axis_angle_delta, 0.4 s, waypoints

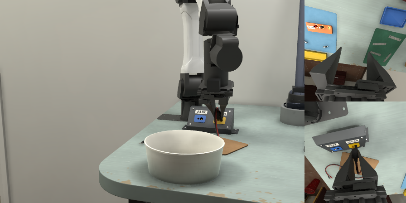R 190 -201 854, -12 1 -99, -1 100 1, 16. L 398 294 909, -7 -1 -100, 0 100 -1, 75. Camera 1138 -67 1081, -93 -31 -20, -31 95 0

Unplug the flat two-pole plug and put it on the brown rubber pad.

right position: 3.9 1.7 2.7; rotation: 0.43 -0.90 -0.06 11.3; gripper: 1.1
